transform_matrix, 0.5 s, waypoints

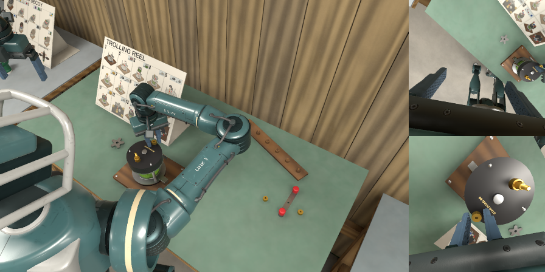R 441 -130 146, 0 0 -100, -51 86 0, 25. L 438 208 415, 0 0 -100, 0 -100 0, 110. Base. Camera -223 -403 990, 64 9 -77, 11 -99 -3
right matrix: -0.857 -0.515 0.001 0.441 -0.515 0.857 0.002 -0.130 -0.002 0.001 -1.000 0.146; gripper: 0.025
left matrix: 1.000 0.001 -0.005 0.438 0.001 -1.000 -0.003 0.208 -0.005 0.003 -1.000 0.415; gripper: 0.110
base: 0.000 0.000 0.000

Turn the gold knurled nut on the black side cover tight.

right matrix: -0.999 -0.038 0.002 0.442 -0.038 0.999 0.001 -0.131 -0.002 0.001 -1.000 0.146; gripper: 0.013
left matrix: 1.000 0.001 0.002 0.438 0.001 -1.000 0.000 0.208 0.002 0.000 -1.000 0.415
